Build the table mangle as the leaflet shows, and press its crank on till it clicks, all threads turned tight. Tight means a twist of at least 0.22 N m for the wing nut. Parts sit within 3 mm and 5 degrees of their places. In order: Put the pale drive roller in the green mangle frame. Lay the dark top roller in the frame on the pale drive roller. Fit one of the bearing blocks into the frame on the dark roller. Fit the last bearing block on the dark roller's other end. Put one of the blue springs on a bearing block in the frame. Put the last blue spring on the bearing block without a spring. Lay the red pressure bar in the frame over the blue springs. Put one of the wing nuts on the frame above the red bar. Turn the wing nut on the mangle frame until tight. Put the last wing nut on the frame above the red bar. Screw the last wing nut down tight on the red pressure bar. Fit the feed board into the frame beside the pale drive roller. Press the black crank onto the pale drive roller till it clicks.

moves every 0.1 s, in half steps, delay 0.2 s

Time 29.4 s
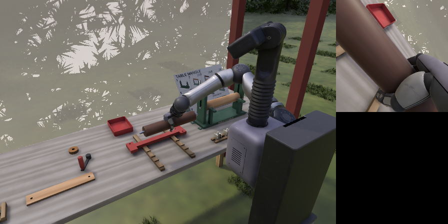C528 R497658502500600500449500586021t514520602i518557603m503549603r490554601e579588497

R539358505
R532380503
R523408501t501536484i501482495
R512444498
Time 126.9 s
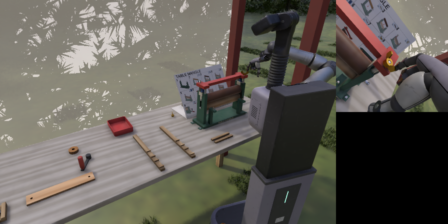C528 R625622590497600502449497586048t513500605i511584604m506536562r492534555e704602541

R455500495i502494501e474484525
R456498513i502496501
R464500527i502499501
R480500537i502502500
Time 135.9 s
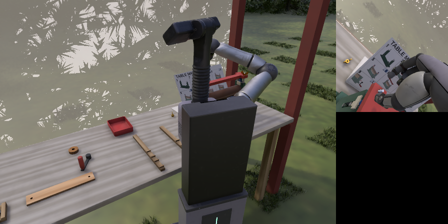C528 R536612564498600502459498591021t512516604i513562605m506536562r492534555e611595512

B498526500
B499517500
B499508500
hold
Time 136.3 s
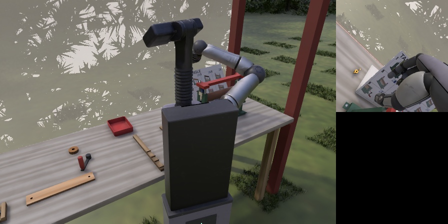C528 R521611558498600502459498591021t512516604i513562605m506536562r492534555e596595507

hold
hold
hold
hold
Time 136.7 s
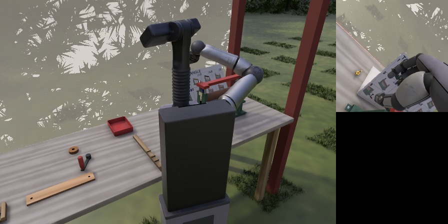C528 R520612558498600502459498591021t512516604i513562605m506536562r492534555e594595506

hold
hold
R491522511500508500500
R480548523500518500500
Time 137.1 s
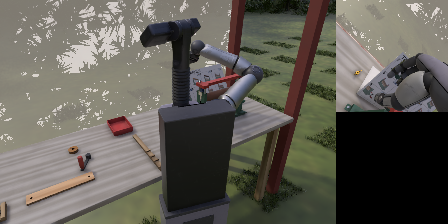C528 R520612558498600502459498591021t512516604i513562605m506536562r492534555e594595506

R468582541500536500500
R460606554498552501500
R457616559498564501500e435496555
R457616559499570498500e420498562
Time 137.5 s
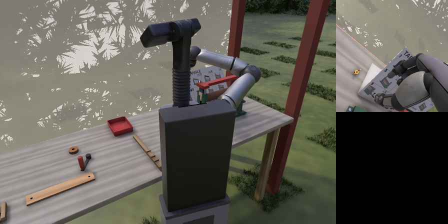C528 R516621563498600501472498596021t512516604i513562605m506536562r492534555e592595508

R460612556499572498500e408504563
R462610555500572500500e399512562
R462608555500574500500e393522559
R460610556500574500500e383534556
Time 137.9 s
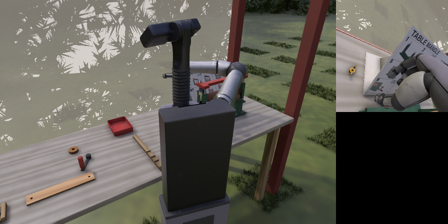C528 R509642573500600500513500599021t512516604i513562605m506536562r492534555e579594519

R459616558502572499500e376552552
R459620558502566499500e375566542
R463604551502552499500e392568528
R472582540500536500500e415562517
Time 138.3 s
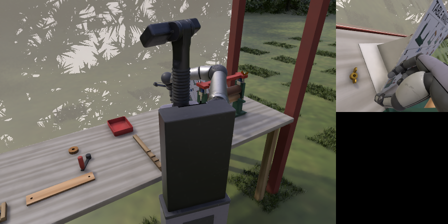C528 R503662584500600500555500584021t512516604i513562605m506536562r492534555e559599529

R484546522
R494520508
R498502501502502499500
hold
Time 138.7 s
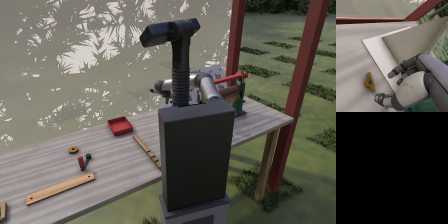C528 R498676590500600499571501571021t512516604i513562605m506536562r492534555e543610533

hold
R506514507
R515530514
R518548518
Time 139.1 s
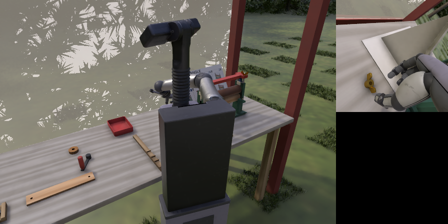C528 R498676591500600500571500570021t512516604i513562605m506536562r492534555e542611533

R515554516
R509556510502498501500
R505554503
R502544499
